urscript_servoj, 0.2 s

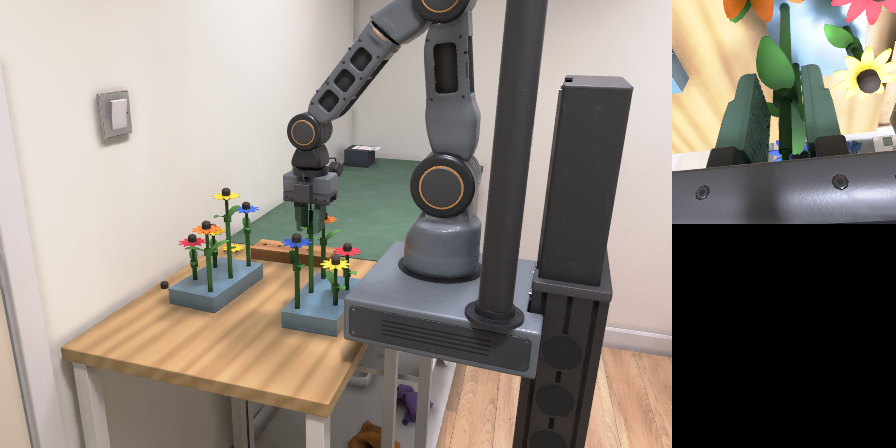R joints -2 -2 143 0 39 89, 323 10 186, 0 0 -100, -100 -5 0, 24. Torso joints 534. Base. Camera -130 997 544, 36 -88 -31, -93 -38 1
servoj([-0.0390, -0.0427, 2.5028, -0.0011, 0.6792, 1.5577])
rq_move(189)
set_torso([0.534])
set_base([0.000, 0.000, 0.0000])

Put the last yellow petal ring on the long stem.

servoj([-0.0392, -0.0769, 2.4926, -0.0010, 0.7233, 1.5579])
set_base([0.000, 0.000, -0.0002])
